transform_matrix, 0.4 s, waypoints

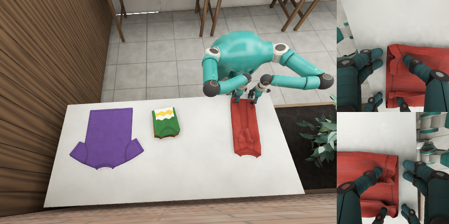R 296 -37 818, 7 1 -100, -99 14 -7, 36, tips 0 -27 146, 12 25 146, -12 25 147. L 315 83 818, 5 -3 -100, 99 -13 6, 35, tips 0 27 146, 12 -25 146, -12 -26 147. Base. Camera 923 -542 1963, -43 -1 -90, 6 100 -4
right matrix: -0.134 -0.989 0.070 0.296 -0.991 0.135 0.011 -0.037 -0.020 -0.068 -0.997 0.818; gripper: 0.036; thumb: 0.000 -0.027 0.146; index: 0.012 0.025 0.146; middle: -0.012 0.025 0.147
left matrix: 0.136 0.989 0.055 0.315 0.991 -0.135 -0.025 0.083 -0.017 0.058 -0.998 0.818; gripper: 0.035; thumb: 0.000 0.027 0.146; index: 0.012 -0.025 0.146; middle: -0.012 -0.026 0.147
base: 0.000 0.000 0.000

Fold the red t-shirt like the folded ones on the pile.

right matrix: -0.134 -0.989 0.070 0.300 -0.991 0.135 0.011 -0.037 -0.020 -0.068 -0.997 0.817; gripper: 0.016; thumb: 0.000 -0.014 0.142; index: 0.012 0.017 0.144; middle: -0.012 0.016 0.144
left matrix: 0.136 0.989 0.054 0.319 0.991 -0.135 -0.025 0.083 -0.017 0.056 -0.998 0.817; gripper: 0.015; thumb: 0.000 0.014 0.141; index: 0.012 -0.017 0.144; middle: -0.012 -0.015 0.144
